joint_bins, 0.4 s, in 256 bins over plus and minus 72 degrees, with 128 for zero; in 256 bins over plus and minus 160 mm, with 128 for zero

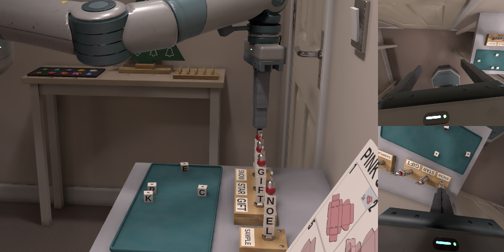R joints 82 41 -71 70 -101 101 23, 727 -377 147, -1 0 -100, -6 100 0, 3. L joints 109 7 -94 63 108 -97 57, 690 -3 314, 0 0 -100, 0 -100 0, 128. Torso joints 650. Camera 485 -1440 468, 8 95 -29, 100 -9 0

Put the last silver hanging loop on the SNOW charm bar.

128 128 128 128 128 128 128 0 128 128 128 128 128 128 128 255 128
